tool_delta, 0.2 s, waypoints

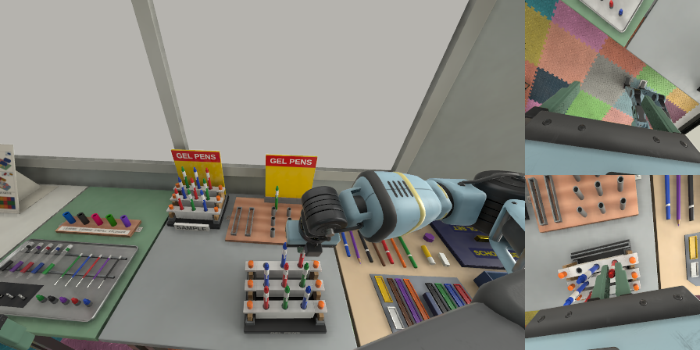R 110 469 316, 0 96 28, 100 1 0, 11. L -447 411 88, -1 100 0, 96 1 27, 110. Base. Head -16 36. Camera 648, 0 59 81, 100 0 0

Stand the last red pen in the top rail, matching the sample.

R499500505499501499498 L500500500499499500500 B500499500 E500500
